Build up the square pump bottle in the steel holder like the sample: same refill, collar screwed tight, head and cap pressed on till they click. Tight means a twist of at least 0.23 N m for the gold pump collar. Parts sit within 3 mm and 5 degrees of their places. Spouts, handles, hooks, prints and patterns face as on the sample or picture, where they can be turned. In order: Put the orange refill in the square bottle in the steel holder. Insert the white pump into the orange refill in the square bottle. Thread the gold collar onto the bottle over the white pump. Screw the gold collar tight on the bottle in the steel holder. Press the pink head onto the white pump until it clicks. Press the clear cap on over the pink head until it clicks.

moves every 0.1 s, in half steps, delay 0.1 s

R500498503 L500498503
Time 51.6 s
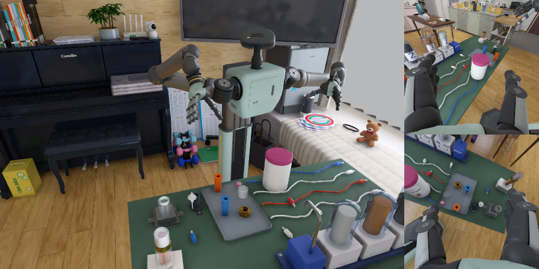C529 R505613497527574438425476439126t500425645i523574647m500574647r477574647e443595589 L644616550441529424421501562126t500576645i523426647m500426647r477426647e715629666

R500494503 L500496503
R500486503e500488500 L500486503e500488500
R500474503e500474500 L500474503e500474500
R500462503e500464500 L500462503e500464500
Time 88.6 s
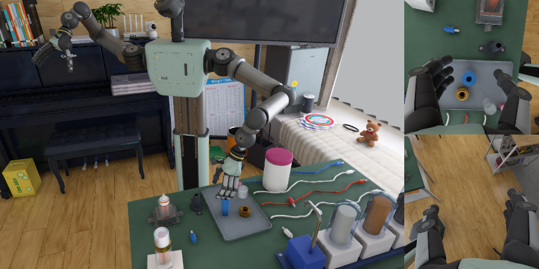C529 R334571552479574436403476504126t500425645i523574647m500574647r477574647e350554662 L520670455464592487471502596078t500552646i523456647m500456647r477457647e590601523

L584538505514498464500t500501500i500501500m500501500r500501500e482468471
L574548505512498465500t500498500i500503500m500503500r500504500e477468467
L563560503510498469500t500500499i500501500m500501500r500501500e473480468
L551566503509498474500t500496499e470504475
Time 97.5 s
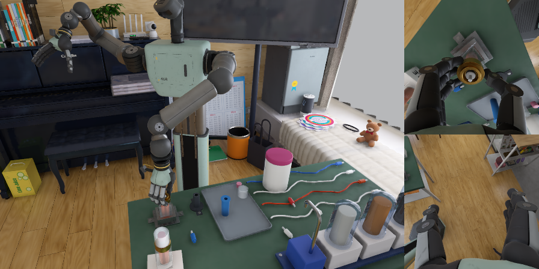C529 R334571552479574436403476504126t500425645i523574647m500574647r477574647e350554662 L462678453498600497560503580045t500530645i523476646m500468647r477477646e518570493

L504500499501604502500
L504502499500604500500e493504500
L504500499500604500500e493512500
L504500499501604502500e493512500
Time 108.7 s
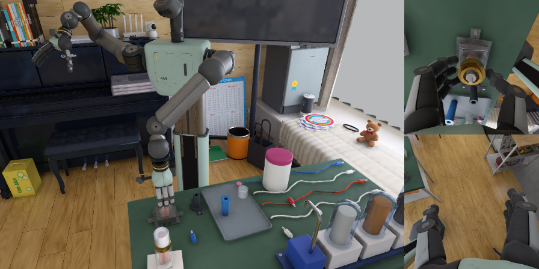C529 R334571552479574436403476505126t500425645i523574647m500574647r477574647e349554662 L462680453500600496468504595059t500538645i523466646m500461647r477470646e511565495

L501498502500496500500m500501500
L501498502500476500500m500502500
L501498502500452500500
L503500500500424500500r500499500
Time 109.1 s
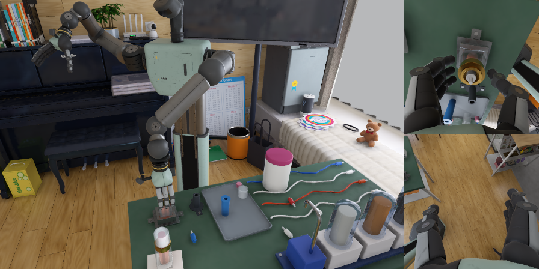C529 R334572552479574436403476504126t500425645i523574647m500574647r477574647e349554662 L462680453501600496456504590063t500541645i523461646m500460647r477462647e511566495

L503500500500404500500
L503498500499396498500
L502498499499396498500
L502500499500394500500
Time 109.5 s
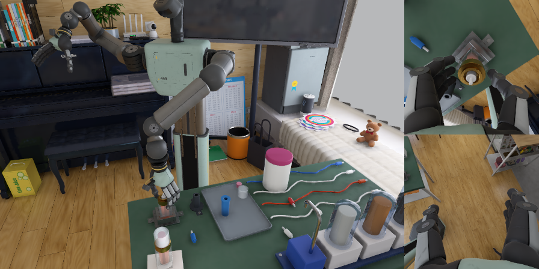C529 R334571552479574436403476504126t500425645i523574647m500574647r477574647e349554662 L462680453503600498412504548062t500541645i523461646m500461647r477461647e512571494

L503498500500392500500
L504498499499394498500
L504498499499396498500
L504500499500396500500
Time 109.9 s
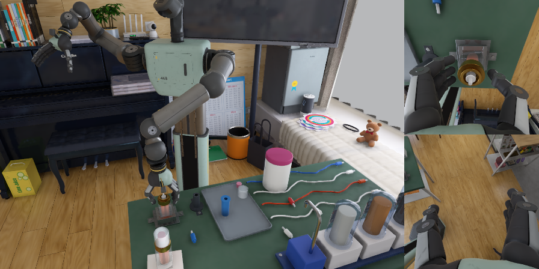C529 R334572552479574436403476504126t500425645i523574647m500574647r477574647e349554662 L462680452504600501405504469062t500541645i523461646m500461647r477461647e512578494

L506500501500394500500e497516500
L504498502500396500500
L504496502497394500500e506504498
L507500503499394498500e503502498
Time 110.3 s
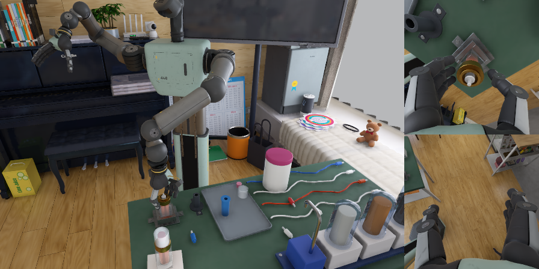C529 R334571552479574436403476504126t500425645i523574647m500574647r477574647e349554662 L462680452502600504457504410062t500541645i523461646m500461647r477461647e513582494

L506498501500392500500e506500498
L505498504500394500500e512504499
L505498504500394500500e513504498
L505500504500394500500e513502498
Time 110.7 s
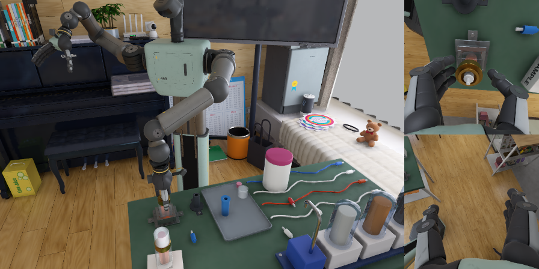C529 R334571552479574436403476504126t500425645i523574647m500574647r477574647e349554662 L462680452499600504535504406062t500541645i523461646m500461647r477461647e516582494

Re503494500 L505498504499398498500t500498500i500502501m500502500r500502500
L503498505499414498500t500495500i500505501m500505500r500505500e506502498
L502498503500438500500t500491500i500509500m500509500r500509500
L504498502498466501500t500489500i500511500m500511500r500511500
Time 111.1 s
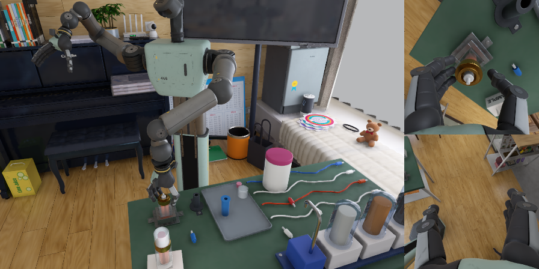C529 R334571552479574436403476504126t500425645i523574647m500574647r477574647e350554662 L463680453497600503589503455060t500540645i523463647m500462647r477463647e519583493

Lt500488500i500512500m500512500r500512500
L503500500500498500500t500495500i500503500m500501500r500503500
L504500499t500497499m500503499
Lt500491497i500500499m500507498r500502499
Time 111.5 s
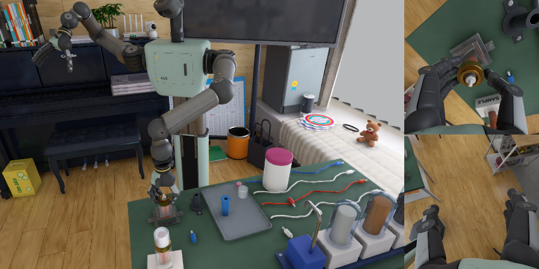C529 R334571552479574436403476505126t500425645i523574647m500574647r477574647e350554662 L463680453497600502595504469046t500531645i523474647m500467648r477473647e520583493

L503500500500506500500t500484495i500505498m500512497r500507498
L503500500500524500500t500479492i500509497m500516496r500511496
L503498500500546500500t500479493i500508498m500517496r500511497
L500498500500574500500t500477492i500509498m500522495r500514496
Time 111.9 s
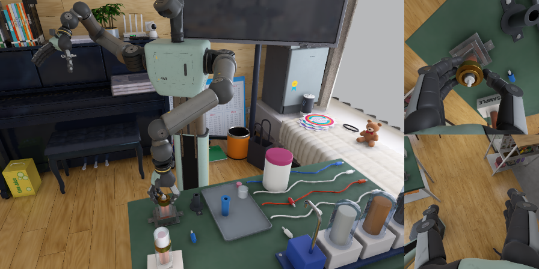C529 R334572552479574436403476504126t500425645i523574647m500574647r477574647e350554662 L463680452497600502592504462045t500528644i523477645m500466647r477473646e520583493

L499498498500598500500r500514497e472474502
Re498500497 L499498498500608503500
L497498500501614502500r500512497
L502498503500614500500i500512497m500522495r500506498
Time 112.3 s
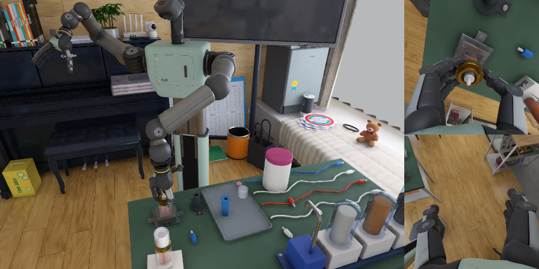C529 R334572552479574436403476504126t500425645i523574647m500574647r477574647e350555662 L462680452498600504553504415044t500528644i523475646m500466647r477478645e516578493

L507498507500616500500i500517495r500501500
L512498506500616500500i500520495r500494502e482490503
L515498504500616500500t500479493m500518496r500501500e488498501
L518502502500614500500t500476492i500522494m500513497e494504502
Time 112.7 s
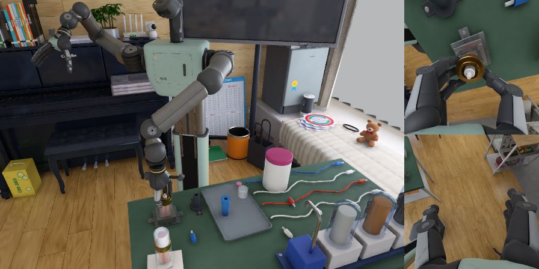C529 R333572552479574436403476505126t500425645i523574647m500574647r477574647e350554662 L460680452501600504476504403041t500529644i523469647m500470646r477482645e510573494

L521502492499608498500t500479492i500517496m500510498e494504499
L525502483496590498500e497498500
L524502476497568500500t500483493i500523495m500508498r500505499
L524502468496538501500t500486495m500505499
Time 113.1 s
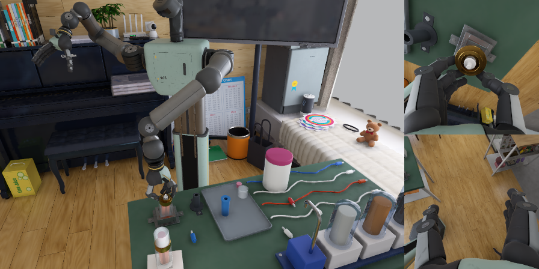C529 R333571553479574436403476505126t500425645i523574647m500574647r477574647e349553662 L459680457503600503414505450015t500516641i523466647m500484644r477485644e509574495

L525502463494516499500t500487496i500524496r500503500
Lt500489496i500523496m500501500r500500501
Lt500491497i500521497m500499500r500497501
Lt500507503i500513499m500492502r500489503
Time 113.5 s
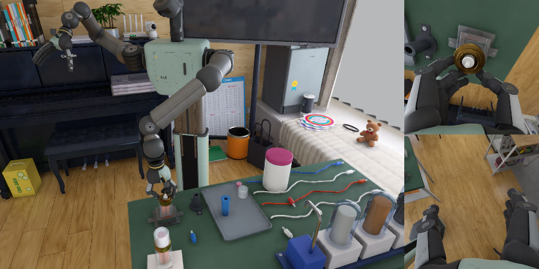C529 R334571554479574436403476505126t500425645i523574647m500574647r477574647e349553662 L459680458503600503410504458014t500517642i523466647m500485644r477488644e509573495

Lt500508504i500516499m500491503r500490503
L504504492500500500500t500509504i500518498m500490503
Lt500510504i500520498m500489503
Lt500509502i500521496r500499500
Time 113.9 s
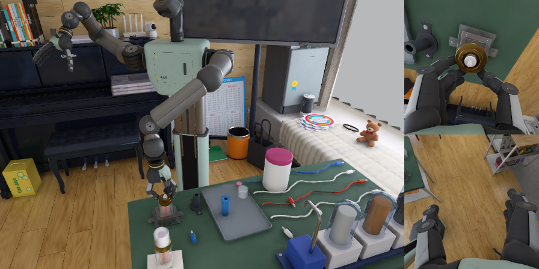C529 R334571553479574436403476504126t500425645i523574647m500574647r477574647e350554661 L459680458503600503411504456024t500522645i523471648m500480647r477479647e510573494

Lt500505501i500518496m500499500
Li500518496m500503499
Lt500506501i500515496m500501499r500497500
Lt500510500i500511496m500496499r500494500
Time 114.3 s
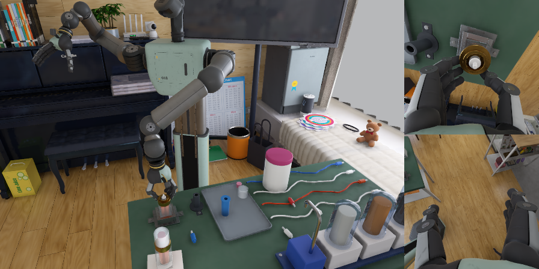C529 R334571552479574436403476504126t500425645i523574647m500574647r477574647e350554661 L460680458503600504410505456030t500525645i523474648m500477647r477478647e510573494

Lt500514500i500507496m500492500r500491500
L501504487t500518499i500502497m500489500r500489500
Li500498498m500488500r500488500
Lt500506499i500496499r500491500
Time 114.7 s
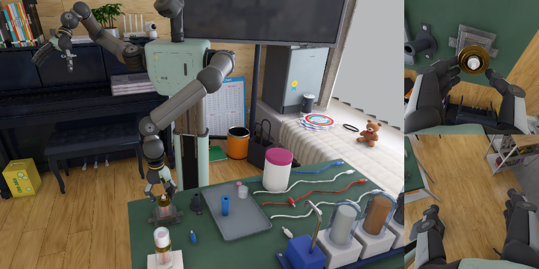C529 R334571552479574436403476505126t500425645i523574647m500574647r477574647e350554662 L459680458504600504410505457052t500538645i523471646m500469647r477469647e509573495

Lt500501500i500496500m500494500r500494500
Lt500498500i500496500
Li500497500
Li500497500
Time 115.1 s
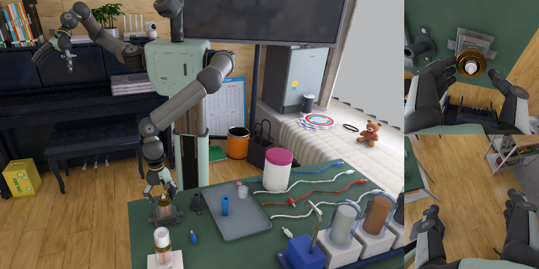C529 R334572551479574436403476504126t500425645i523574647m500574647r477574647e350554662 L459681456503600503410504457062t500542645i523465646m500461647r477461647e509573495

Li500497501
Li500497501
hold
hold
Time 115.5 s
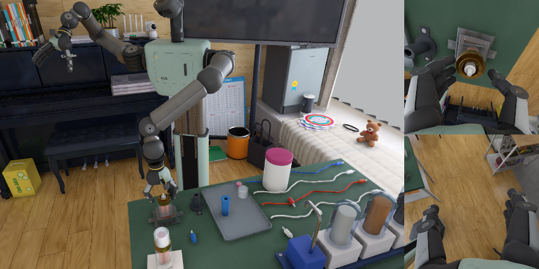C529 R334571552479574436403476504126t500425645i523574647m500574647r477574647e350554662 L459680456503600503410504458062t500541645i523461646m500461647r477461647e509573495

L509498496500488503500
L513496491498476504500t500498500i500502500m500502500r500502500
L514496488495474503500t500495500i500505500m500505500r500505500
L512494489495476503500t500491500i500509500m500509500r500509500
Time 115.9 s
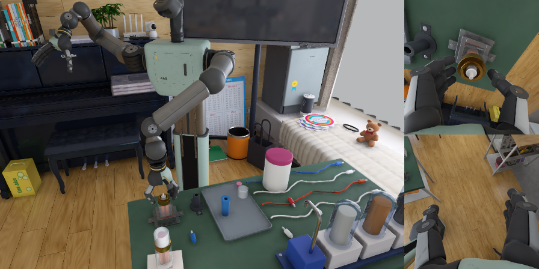C529 R334571552479574436403476504126t500425645i523574647m500574647r477574647e350554662 L461680454501600502416502446059t500540645i523463646m500463647r477463647e513573494

L508496494497484502500t500489500i500511500m500511500r500511500
Lt500488500i500512500m500512500r500512500
Lt500495500i500512500m500508500r500512500
Lt500501500i500512500m500500499r500512500
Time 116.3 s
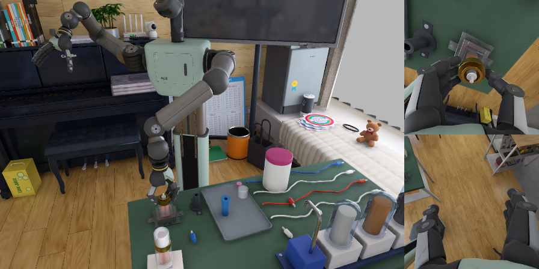C529 R334571552479574436403476504126t500425645i523574647m500574647r477574647e350554662 L461680453500600500420500440046t500533645i523474647m500469647r477474647e515574494

L504498502t500494499i500500499m500504499r500500499
Lt500484496i500502498m500509498r500502498
Lt500479494i500503498m500511498r500502498
Li500505498r500504498
